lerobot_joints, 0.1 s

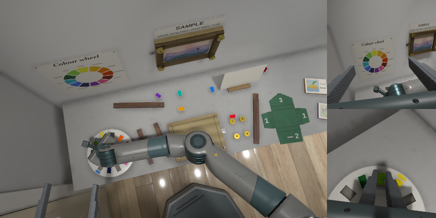R joints 69 -10 -84 58 -135 65 49, 745 220 835, 48 21 -85, 41 -91 0, 18. L joints 151 -8 136 139 111 94 -147, 565 266 1270, 81 -55 -21, -55 -83 6, 128. Torso joints 717. Base. Camera 465 19 2000, 20 -13 -97, -54 -84 0
{"right_j1.pos": 69.5, "right_j2.pos": -9.9, "right_j3.pos": -84.3, "right_j4.pos": 57.9, "right_j5.pos": -135.4, "right_j6.pos": 64.9, "right_j7.pos": 48.9, "right_grip.pos": 14, "left_j1.pos": 150.5, "left_j2.pos": -7.7, "left_j3.pos": 135.6, "left_j4.pos": 139.2, "left_j5.pos": 111.0, "left_j6.pos": 94.5, "left_j7.pos": -146.8, "left_grip.pos": 100, "t1.pos": 717.0, "forward.pos": 0.0, "left.pos": 0.0, "turn_left.pos": 0.0}

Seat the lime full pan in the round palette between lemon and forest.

{"right_j1.pos": 69.5, "right_j2.pos": -9.9, "right_j3.pos": -84.3, "right_j4.pos": 58.0, "right_j5.pos": -135.4, "right_j6.pos": 65.0, "right_j7.pos": 49.0, "right_grip.pos": 26, "left_j1.pos": 150.5, "left_j2.pos": -7.7, "left_j3.pos": 135.6, "left_j4.pos": 139.2, "left_j5.pos": 111.0, "left_j6.pos": 94.5, "left_j7.pos": -146.8, "left_grip.pos": 100, "t1.pos": 716.9, "forward.pos": -0.1, "left.pos": 0.1, "turn_left.pos": 0.0}
